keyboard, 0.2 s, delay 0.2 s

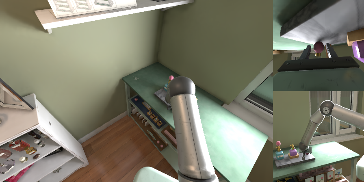R 413 745 534, 78 62 11, -15 0 99, 54. Base. Camera 794, 0 72 69, 100 0 0

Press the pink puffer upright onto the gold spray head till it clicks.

> x40
